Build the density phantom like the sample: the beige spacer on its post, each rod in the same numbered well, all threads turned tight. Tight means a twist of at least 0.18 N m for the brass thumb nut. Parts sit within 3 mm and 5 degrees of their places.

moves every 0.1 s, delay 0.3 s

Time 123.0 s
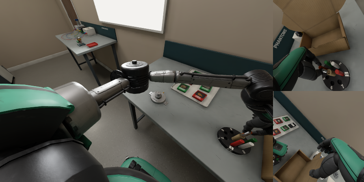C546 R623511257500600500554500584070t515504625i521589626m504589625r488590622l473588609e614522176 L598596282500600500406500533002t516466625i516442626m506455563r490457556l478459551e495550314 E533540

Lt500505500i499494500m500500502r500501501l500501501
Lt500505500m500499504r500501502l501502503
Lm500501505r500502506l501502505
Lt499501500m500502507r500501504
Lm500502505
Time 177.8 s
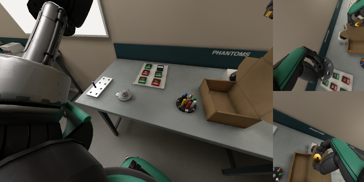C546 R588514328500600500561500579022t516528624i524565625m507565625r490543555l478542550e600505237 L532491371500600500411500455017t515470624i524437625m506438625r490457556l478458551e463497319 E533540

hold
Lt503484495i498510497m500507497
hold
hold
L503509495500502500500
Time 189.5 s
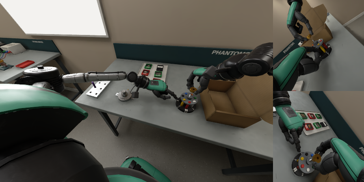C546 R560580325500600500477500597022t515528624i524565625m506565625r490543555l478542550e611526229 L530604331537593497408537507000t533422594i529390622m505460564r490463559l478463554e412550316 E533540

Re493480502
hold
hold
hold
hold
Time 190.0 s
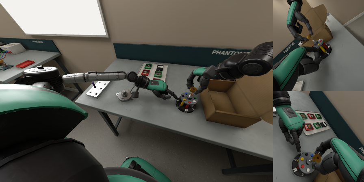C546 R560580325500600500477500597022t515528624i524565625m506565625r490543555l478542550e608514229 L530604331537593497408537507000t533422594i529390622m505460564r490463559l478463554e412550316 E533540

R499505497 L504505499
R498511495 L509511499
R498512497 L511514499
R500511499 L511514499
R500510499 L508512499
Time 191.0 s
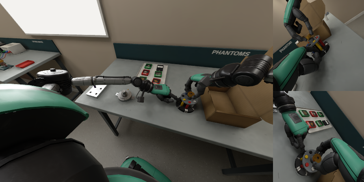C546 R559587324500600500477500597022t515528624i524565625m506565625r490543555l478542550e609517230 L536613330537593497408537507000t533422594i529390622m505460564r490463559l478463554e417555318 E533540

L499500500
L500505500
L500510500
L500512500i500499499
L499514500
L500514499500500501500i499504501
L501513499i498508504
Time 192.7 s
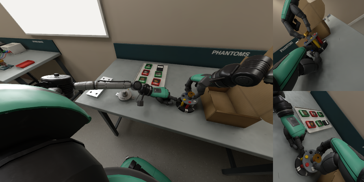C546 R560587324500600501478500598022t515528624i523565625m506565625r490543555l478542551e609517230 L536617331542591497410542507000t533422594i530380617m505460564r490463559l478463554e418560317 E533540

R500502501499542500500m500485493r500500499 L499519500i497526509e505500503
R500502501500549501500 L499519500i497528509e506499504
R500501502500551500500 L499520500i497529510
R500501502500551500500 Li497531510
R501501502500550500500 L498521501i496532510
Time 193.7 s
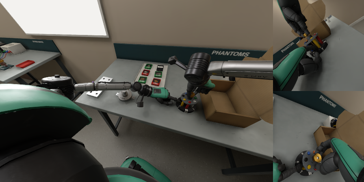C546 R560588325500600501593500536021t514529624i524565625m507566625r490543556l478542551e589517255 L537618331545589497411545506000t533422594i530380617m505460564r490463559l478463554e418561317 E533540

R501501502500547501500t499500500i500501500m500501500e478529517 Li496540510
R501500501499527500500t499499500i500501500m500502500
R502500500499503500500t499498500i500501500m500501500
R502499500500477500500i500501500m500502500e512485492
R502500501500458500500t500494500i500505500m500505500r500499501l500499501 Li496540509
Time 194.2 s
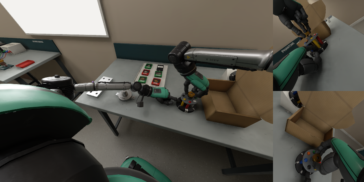C546 R560587325500600501587500451025t515527624i524567626m507567625r490543556l478542551e577527264 L537618331545589497411545506000t533422594i530381617m505460564r490463559l478463554e418561316 E533540

R502501502499450500500i500506499r500499502l500500503
R502501502499449501500i500504499r500498506l501499504
R502501502499449501500i500501500r500499504 Li496540509
R502501501500448500500r500497504l501498504
R502501501500448500500r500498503
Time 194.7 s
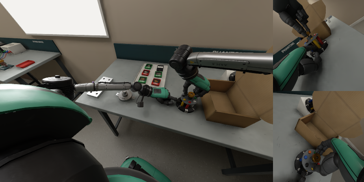C546 R560587325501600500600499509036t514522624i524573625m506572625r490542558l477541553e588519256 L537618331545589497411545506000t533422594i530382617m505460564r490463559l478463554e418561317 E533540

R502501501500449500500r500499503l501499503 Li495540509
R502501502500449501500
R502501502499450501500t500502500i500496500m500497500r500501503
R503502503500453501500t500504500i500494500m500495500r500501502l500500501
R504502503500457501500t500504500i500494500m500495500e511505483
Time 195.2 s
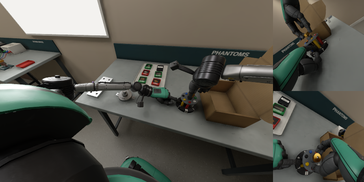C546 R560587324501600500548499588037t515521624i524573626m506573625r490539564l479539558e605517239 L537618331545589497411545506000t533422594i530382617m505460564r490463559l478463554e418561317 E533540

R504501504501468501500t500504501i500494500m500500499e506503490
R503500504501485501500t500503501i500494500m500501500
R502501502t500504500i500494500
Rt500506499i500499499
Rt501511498i499494498m500495499r500500499l500500499
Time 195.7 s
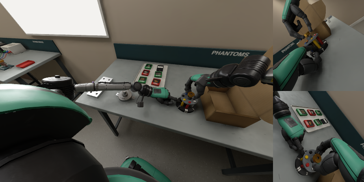C546 R560587325500600501475499597027t515526625i524565626m506570625r490540566l479539560e610520231 L537618331545589497411545506000t533422594i530382618m505460564r490463559l478463554e418562317 E533540

Rt502519494i498488496m499490497r500500497l500500497
Rt503527490i497483495m499487495l501500497
R504503504r500500497
R505503504499500500500t503528489i497482494m500488495r500500497l501501497 Li496540509
Rt503531487m500488495r500500497
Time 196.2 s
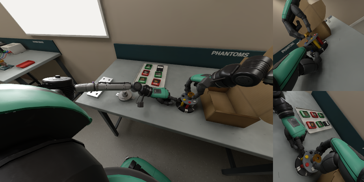C546 R560587325500600501476499597022t515529624i524564626m506568625r490540564l478539558e610520230 L537618331545589497411545506000t533422594i529382618m505460564r490463559l478463554e418562317 E533540

Rt503530488r500500497l500500498
Rr500500497l500500498
Rl500500498 Li497540509
R505503504500503500500
R505503504500508500500r500501498l500501499
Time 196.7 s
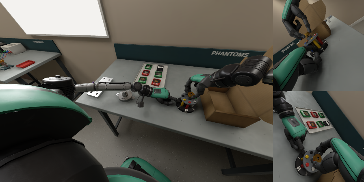C546 R560587325500600500475500597020t515530624i525562626m506567624r490540559l479540554e610520231 L538618331545589497411545506000t533422594i529382617m505460564r490463559l478463554e418562317 E533540

R504503504500517500500e498500504
R504503504499532500500e494503512
R504503505499544500500r499502499l500501499e489502520
R504503505500550500500e482496527
R504503505500551500500
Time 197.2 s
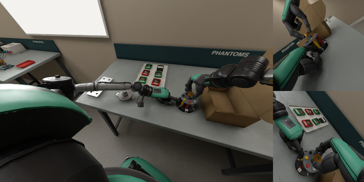C546 R560587325500600500502500600020t516530624i525562626m506567624r491541557l478541552e609519233 L537617331545589497411545506000t533422594i530382617m505460564r490463559l478463554e418561317 E533540

R505503506500551499500
R505503505500551499500
R505502505500552499500
R506502504499552500500e465505531
R506502504499551500500e465505527
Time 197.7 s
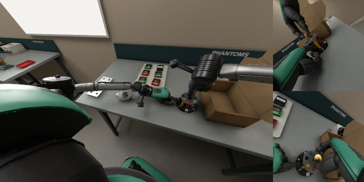C546 R560587326500600501581500559019t515529624i525561625m506566624r490542556l478542551e597519249 L537618331545589497411545506000t533422594i530382617m505460564r490463559l478463554e418561317 E533540

R506503504500551499500t503521493i497490496m500492497e466510524
R505502503500551499500t501505499i499498500m500498500e469517521
R505502502500544500500t501500500i500501500m500501500e477522516
R504503500499524500500t502499500i501502500m500501500
R502502499499499500500t502499500i501503500m500502500e501497499
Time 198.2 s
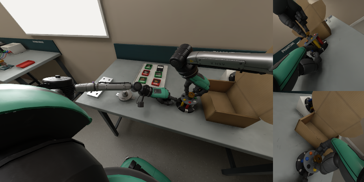C546 R561587326500600501595500468021t512528624i524560625m506567624r490542556l478542551e579524263 L538618331545589497411545506000t533422594i530382617m505460564r490463559l478463554e418561317 E533540

R501501500500473500500t501499500i500503500m500502500e511478492 Li495540509
R502501501500456500500t501494500i500510500m500507500r500499502l500499501
R503501501500450500500t501493499i499510500r500497503l500499503
R502501501499449500500i499507500m500504500r500499506l500499503
R501501502499448500500t500499500m500499501r500500504l501499505
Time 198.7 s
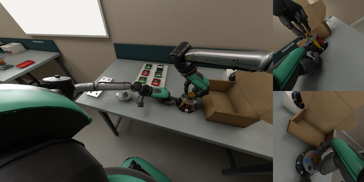C546 R561587326500600500599500484030t514523625i525566625m506571625r490542557l478541551e582521261 L537618331545589497411545506000t533422594i530382617m505460564r490463559l478463554e418561317 E533540

R501502502500448500500r500500503
R502502501500449501500t500502500r500500502l500500503
R502501501499449501500r500500502l500500502
R502501502500449501500t500501500r500500502
R502502502500450501500t500503500i500496500m501496500r500500503l501499502
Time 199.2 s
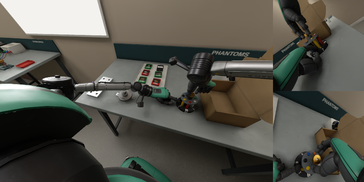C546 R561588325501600500569500573038t515520624i524573625m506573625r490540563l478540557e599515245 L537618331545589497411545506000t533422594i530382617m505460564r490463559l478463554e418561317 E533540

R503502502500455500500t500504500i500495500m501495500r500500502
R503502503500459501500t500504500i500495500m500495500e509503486
R503501504500471501500t500504500i500495500m500494500
R503500504501488501500t500503500i500495500m500494500
Rt500499500i500495500m500494500
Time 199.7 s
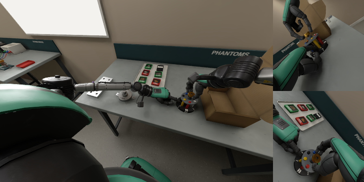C546 R561588325501600500486500599029t515524624i524568625m507568626r490540566l479539560e609518232 L537618331545589497411545506000t533422594i530382617m505460564r490463559l478463554e418561317 E533540

R502502503i500499500m500494500
Rt500508498i499496498m500497498l500500499
R502502502499503501500t502522495i498491497m499493496r500500497l500500498
R502502501499509501500t503529491i498487496m499490494l501500497
R502502501499521500500t503522494i498489497m499492497r500500497e498501504
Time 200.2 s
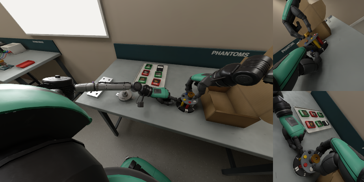C546 R561588326500600501477499597023t515525624i524564625m507562625r490540566l479539559e610519231 L537618331545589497411545506000t533422594i530382617m505460564r490463559l478463554e418561317 E533540

R501502502499535500500t504523493i498487496m500491496r500500497l501501497
R501502502499544500500t504527490i497484494m500489495r500500497
R502502502500548500500t505530488i497483494m500487494r500500497l500500498
R501502502500550500500t506530489r500501497l500500498
R501501502499551500500l500500498
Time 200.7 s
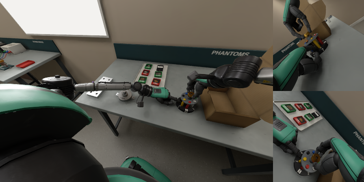C546 R561587325500600500524500597020t513527624i524564625m506561624r490540561l479540555e607517235 L537618331545589497411545506000t533422594i530382617m505460564r490463559l478463554e418561317 E533540

R501501502499551500500m499488495r500501497l500501498
R501502502499551499500
R501502502499551499500e465505531
R501502503499551500500t507530488m500489495r500501499l500501499
R501502503499551500500t504517495i499491497m500494497
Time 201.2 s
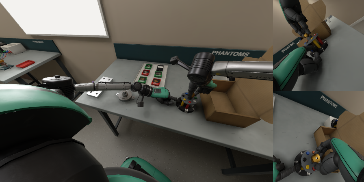C546 R561587324500600500596500529020t513527624i524564625m505560624r490541557l479541552e593518252 L537618331545589497411545506000t533422594i530382617m505460564r490463559l478463554e418561317 E533540

R501502503500551500500t500502500i500499500m500499500r500500501l500500501
R502502503500540500500t500499500i500501500m500501500r500499501l500499501
R502502504t501499500i500502500m500501500
R502502505499493501500t502499500i500502500m500501500
R502502504499469501500t501498500i500503500m500501500
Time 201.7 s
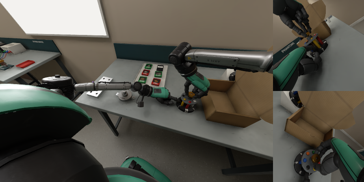C546 R561587324500600501588500452023t512525624i524565625m505562625r490541557l478541552e578525264 L537618331545589497411545506000t533422594i530382617m505460564r490463559l478463554e418561317 E533540

R502502503499454500500t501494500i500507500m501508500r500500502l501500502
R502502502500449500500t502495500m501510499l501499504
R501501502500448501500t502498500r500499505l500499503
R501501502499448501500m501502500e530485472
R502501501499449500500r500500504l500500502
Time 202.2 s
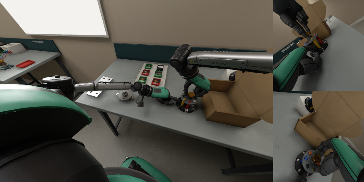C546 R561588325500600500599500517038t514520624i524572625m506573625r490541560l479540555e586519258 L537618331545589497411545506000t533422594i530382617m505460564r490463559l478463554e418561317 E533540

R502501501500449500500i499500500r500501503
R501502501500449501500r500500502
R502502502500449501500r500500502l500500502
R503502502500451501500t500505500i500495500m500495500l501500502
R503502502500456501500e515504478
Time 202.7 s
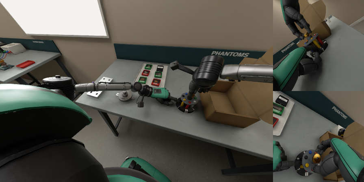C546 R560588325501600500541500591038t515520624i523573625m507573625r491540565l478539558e602516241 L537618331545589497411545506000t533422594i530382617m505460564r490463559l478463554e418562317 E533540

R503502503500461501500t500504500i500495500m500495500
R503501504500474501500t500504500i500495500m500495500
R503501503500490501500t500504500i500495500m500495500
Rt500499500i500495500m500495500
Rt500508498i499496499m500496499r500500499
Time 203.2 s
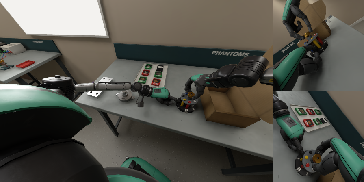C546 R560588325501600500477500597027t515525624i523567625m507567625r491540566l479539559e609519231 L537618331545589497411545506000t533422594i530382617m505460564r490463559l478463554e418561317 E533540

Rt502521494i499491497m499491496r500500497l500500498
R502502502499505501500t503531488i498486494m499487493e498496502
R502502502499511501500i498486495r500500497l500500497
R502502502499524500500t503530489i498485495m500486494r499500497e497502506
R502501502499537500500l501501498
R502502503500545500500i497484495r500500497l501501498
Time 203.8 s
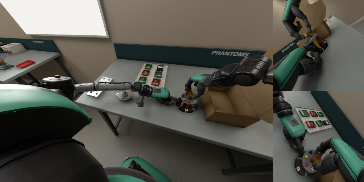C546 R560588325500600500480500598021t515528624i524564625m506564625r491540563l479539557e609517232 L537618331545589497411545506000t533422594i530382617m505460564r490463559l478463554e418561317 E533540

R501502503500549500500
R501501503499551500500i497485495r500501497l500500498
R502502503499551499500
R502502503499550499500r500501498l500500498
R502501503499550500500
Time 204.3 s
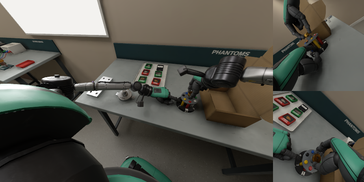C546 R560587325499600500553500585021t515528624i524564625m507564625r490540560l479540554e601516243 L537617331545589497411545506000t533422594i530382617m505460564r490463559l478463554e418561317 E533540

R502502503499551500500e465504529
R502502503499551500500t504529489i498486495r499501499l500501499
R502501503499551500500t502514496i499493498m499493498r500500499
R503501503499551500500t501500500i500501500m500499500r500500501l500500501
R502502502499536500500t501499500m500501500r500500501l500499501
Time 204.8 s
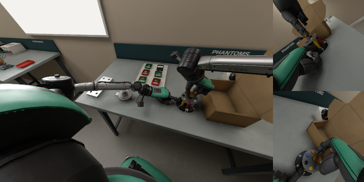C546 R561587325500600500600500497021t514528624i524564625m507564625r490542557l479541552e584519259 L537617331545589497411545506000t533422594i530382617m505460564r490463559l478463554e418561317 E533540

Rt501499500i500502500m500501500
R501502502499488501500t501499500i500502500m500502499
R502501502500464501500t500497500i500504500m500502499
R502501502500451501500t500495500i500506500m500507500r500499503l501499502
R502501501499449500500t500496500m500505500r500499504l501499504
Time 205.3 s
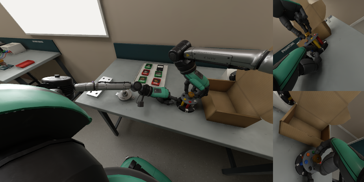C546 R560587325500600500590500456027t515525624i524566625m507567625r490542558l478540552e577524263 L537617331545589497411545506000t533422594i530382617m505460564r490463559l478463554e418561317 E533540

R501502501500449500500i499503500l500499503
R501502502500449501500r500500502l500500502
R501502501500448501500r500500502l500500502
R502501501500448501500r500500502e531495466
R502501502500449501500r500500502l501500502
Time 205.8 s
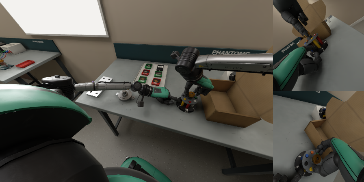C546 R560587325500600500592500539037t515521624i524572625m507573625r490541561l478539556e593516251 L537617331545589497411545506000t533422594i530382617m505460564r490463559l478463554e418561317 E533540

R502501502500449501500r500500503l501500502
R502502502500452501500t500505500i500495500m500496500
R503502503500457501500l500500501e513504481
R503502503501463501500i500495500m500496500
R503501504501478501500t500504500i500495500m500496500
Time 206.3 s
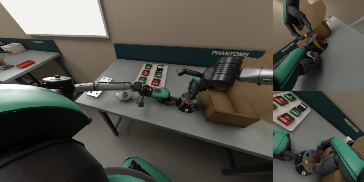C546 R560588325500600499520501598037t515520624i523572625m507573625r490541565l479539559e607517234 L537618331545589497411545506000t533422594i530382617m505460564r490463559l478463554e418561317 E533540

R503501503500492501500t500504500i500495500m500496500
Rt500499500i501500500m500496500
Ri500501500m500496501
R502502502500502501500t501508498i499495498m499498499
R502502502499506500500t502520495i498489497m499493497r500500497l500500498e497494503
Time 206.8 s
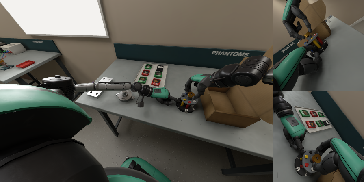C546 R561588325500600500475500597025t515525625i524566626m507566625r490541566l479539560e610519231 L537618331545589497411545506000t533422594i530382617m505460564r490463559l478463554e418561317 E533540

R502502502499513500500t502520495i499489497m499492496l501500497
R501502502499527500500t502520494i499489497r500500497e496502507
R502502502499539500500t502521494i498488497m500491497r500500497l501501497
R502502502500546500500t503522493m500490496r500500497
R501502502500549500500t504525491i497486495m500489495r500500497l500500498
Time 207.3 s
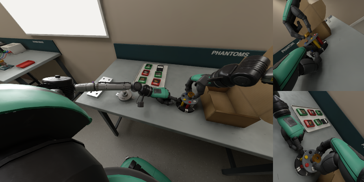C546 R561588325500600500490500600022t515528624i524565625m506565625r490541563l479539557e608517233 L537618331545589497411545506000t533422594i530382617m505460564r490463559l478463554e418561317 E533540

R502502503499551500500t504528490i497484495m500487495r500500497l500500498
R502502503499551500500t504529489i498484494m500487494l500500498
R502501502499551500500r500501497l500501498
R502502502499550500500l500501498e466502531
R502502503499550500500
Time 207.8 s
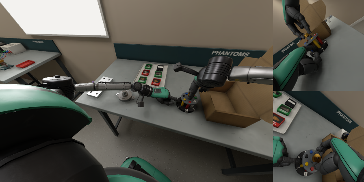C546 R561588325499600500571500570021t514528624i524564625m506564625r490540559l479540554e597517247 L537618331545589497411545506000t533422594i530382617m505460564r490463559l478463554e418561317 E533540

R502501503499551500500t504526491i497488496m499490496r499501499l500501499e466510526
R502501502499551500500t502511497i499495498m500496498l500500501
R502502502500549500500t501500500i500501500m501500500r500500501e474523519
R502502502500531500500t501499500i500501500m500501500e487524511
R502502502499508500500t501498500i500501500m500501500
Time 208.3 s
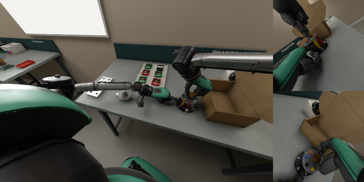C546 R561588325500600500597500474022t513527624i525563625m506564625r490542556l478541551e580521262 L537618331545589497411545506000t533422594i530382617m505460564r490463559l478463554e418561317 E533540

R502502503500482500500t501498500i500502500m500501500e507491496
R501501503500461501500t501496500i500505500m500504500
R501501501499451501500t501495500i499507500m500507500r500499504l501498502
R502502501499448501500t501497500m499507500l501498503
R502502502500448501500m499503500l501498503
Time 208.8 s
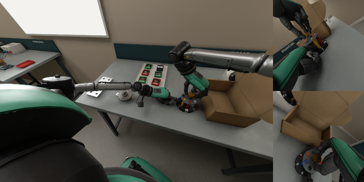C546 R561588325500600500594500467028t514524624i525566625m507567625r490542557l478541552e581523261 L537618331545589497411545506000t533422594i530382617m505460564r490463559l478463554e418561317 E533540

R501501502500449500500r500500502l500501504
R501501502500449500500m500499500r500500502l500501503
R501501502500449501500r500500502l500500503
R502502501500449501500r500500502l500500502
R503502501500449501500t500502500i500499500m500499500r500500503
